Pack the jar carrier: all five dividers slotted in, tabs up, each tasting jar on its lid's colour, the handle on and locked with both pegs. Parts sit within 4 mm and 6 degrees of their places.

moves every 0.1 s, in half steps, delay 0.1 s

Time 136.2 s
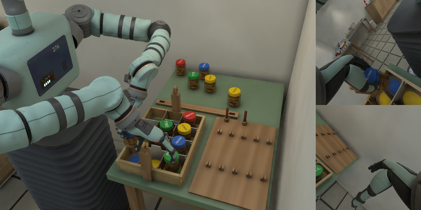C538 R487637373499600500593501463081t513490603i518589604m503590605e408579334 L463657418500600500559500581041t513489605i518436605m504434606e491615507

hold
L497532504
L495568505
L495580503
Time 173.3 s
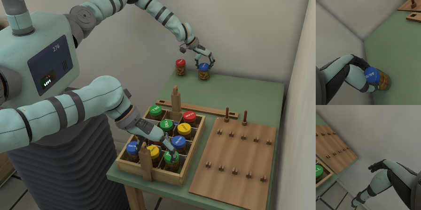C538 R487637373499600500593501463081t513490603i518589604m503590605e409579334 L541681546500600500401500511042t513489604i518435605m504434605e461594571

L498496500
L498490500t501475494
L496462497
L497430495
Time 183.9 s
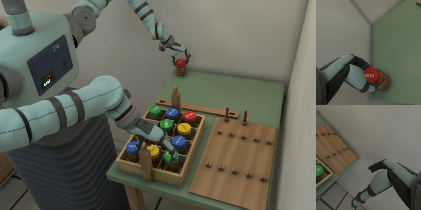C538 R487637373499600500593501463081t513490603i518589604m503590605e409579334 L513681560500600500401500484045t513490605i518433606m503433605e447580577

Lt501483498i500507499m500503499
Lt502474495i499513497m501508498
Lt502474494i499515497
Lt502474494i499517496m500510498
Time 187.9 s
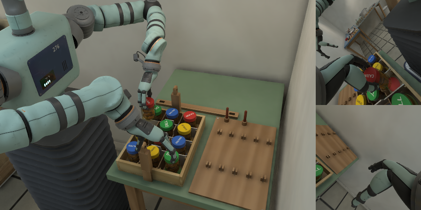C538 R487637373499600500593501463081t513490603i518589604m503590605e409579334 L477656451500600501535499594041t513488605i518435605m503434605e484606544

hold
hold
L500496502
hold
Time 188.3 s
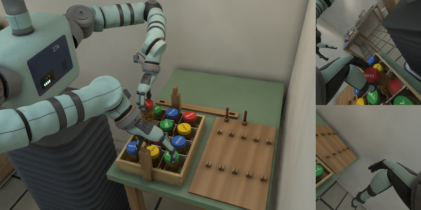C538 R487637373499600500593501463081t513490603i518589604m503590605e408579334 L476656450500600500536500593041t513488605i518435605m503434605e484607543

L498516502
L497550504
L497572506
L497580504
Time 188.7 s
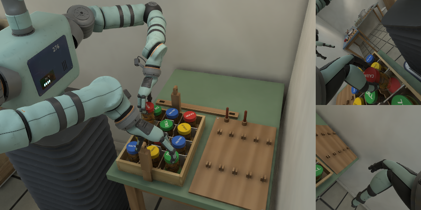C538 R487637373499600500593501463081t513490603i518589604m503590605e408579334 L476662450500600500536500593041t513488604i518435605m503434605e484610544

L498568502500500498500
L498544502
L498522500t501487498i499508499m501505499
L498506500t499500500i500501500m500501500
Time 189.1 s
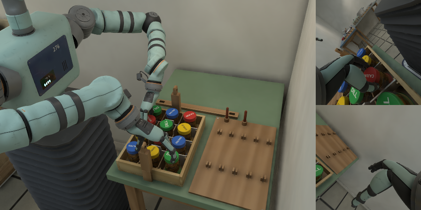C538 R487637373499600500593501463081t513490603i518589604m503590605e408579334 L476677451500600500536500593041t513488605i518435605m503434605e482619543

Lt500501500i500499500m500499500
Lt500501500i500498500m500498500
Lt500501500i500498500m500497500
Lt500502500i500497500m500497500
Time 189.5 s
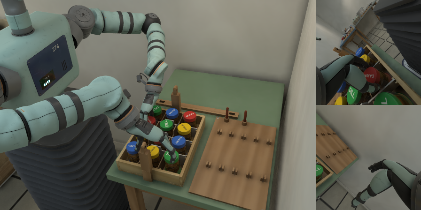C538 R487637373499600500593501463081t513490603i518589604m503590605e409579334 L476678451501600500536500593045t513491605i518433605m503433605e481620543

Lt499505500i500495500m500495500
Lt500503500m500497500
Lm500497500
Lm501498500
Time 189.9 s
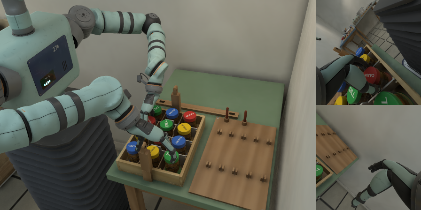C538 R487637373499600500593501463081t513490603i518589604m503590605e409579334 L476678451501600500536500593053t513494605i518428606m503429605e481620543

L498494500m501498500
L498466500
L504440501t500497500i500502500m500502500
L534442504m500501500
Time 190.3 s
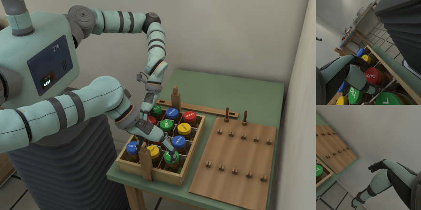C538 R487637373499600500593501463081t513490603i518589604m503590605e409579334 L476675451501600500536500593054t513494605i518428605m504427605e482618543

L568458507t500489500i499507500m500504500
L588476509500502502500t500497500i500503500
L596492510t500492499i500506499m500504499
L597496514t500502500i500499500m500501500
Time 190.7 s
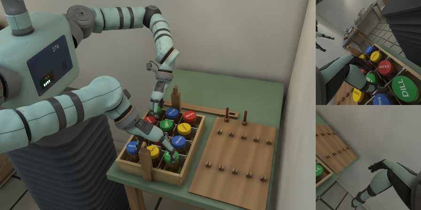C538 R487637373499600500593501463081t513490603i518589604m503590605e409579334 L490666452500600500536500593043t513488605i518433606m504430605e484612543

L594498522
L585498537
L576498553500500498500
L561498573500502498500
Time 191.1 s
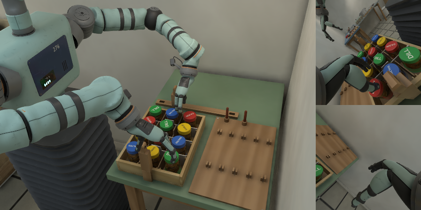C538 R487637373499600500593501463081t513490603i518589604m503590605e408579334 L511666457499600500537501593044t513489605i518432606m504431605e485613540

L540500586t500501500
L527504592
L517516592
L512540575
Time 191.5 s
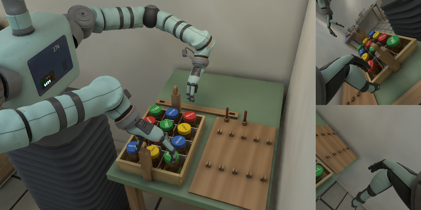C538 R487637373499600500593501463081t513490603i518589604m503590605e408579334 L522667475500600499538501593045t513490605i518432606m504431605e482612546

L507564554
L502576527
L499576506e501536480
L498556500
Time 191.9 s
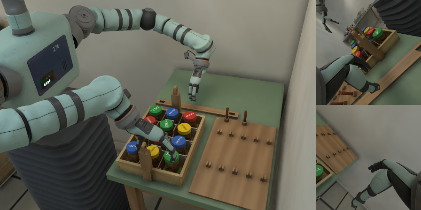C538 R487637373499600500593501463081t513490603i518589604m503590605e408579334 L524680488500600499538501593045t513490605i518432606m504431605e478618549

L498532500
L496514499
hold
hold
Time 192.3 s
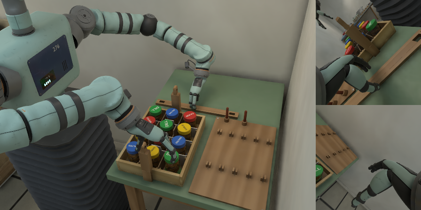C538 R487637373499600500593501463081t513490603i518589604m503590605e408579334 L524690488500600500538500593045t513490605i518432606m504431605e478622547

hold
hold
L498516502t500495500i500505500m500505500
L500534502
L500528502i500505500m500505500
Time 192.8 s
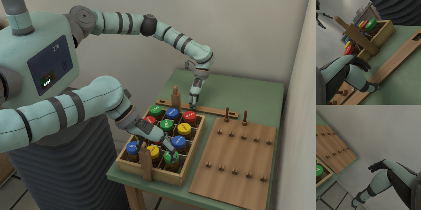C538 R487637373499600500593501463081t513490603i518589604m503590605e408579334 L524691488500600500538500593044t513489605i518433606m504432605e478623546

L498514500t500496500i500506500m500505500
L498504500t500496500i500506500m500505500
Lt500496500i500506500m500505500
Lt500495500i500506500m500505500
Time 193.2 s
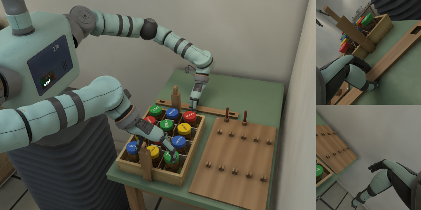C538 R487637373499600500593501463081t513490603i518589604m503590605e408579334 L524696488500600500538500593032t513484605i518440606m504439605e478626545

Lt500499500i500502500m500501500
Lt500491498i500506498m500502499
Lt501483496i500511497m500504498
Lt502478494i499515496m500507498
Li499514496m500507498
Lt502479494i499515496m500508498
hold
L498494500i500515495
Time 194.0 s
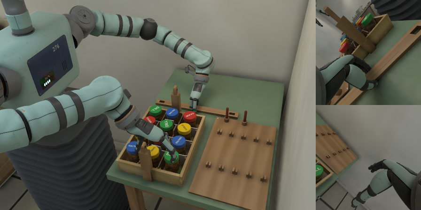C538 R487637373499600500593501463081t513490603i518589604m503590605e409579334 L524696488500600500538500593027t513481605i517443606m504442605e478626545

L498464500
L496430497
L493406495500498500500
L491396492500494500500
